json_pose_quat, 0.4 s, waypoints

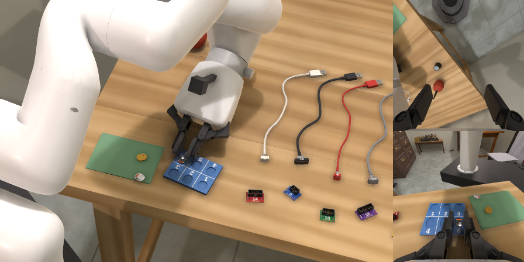R 414 -232 30, -83 -37 -42, -41 91 0, 18. L 462 90 215, 0 0 -100, 0 100 0, 89. Camera -52 -792 925, 42 49 -76, 78 -63 3
{"right": {"position": [0.414, -0.232, 0.030], "rotation": [0.525, 0.177, -0.825, 0.114], "gripper": 0.018}, "left": {"position": [0.462, 0.090, 0.215], "rotation": [0.000, 0.000, -1.000, 0.000], "gripper": 0.089}}

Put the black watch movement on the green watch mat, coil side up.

{"right": {"position": [0.414, -0.232, 0.022]}}
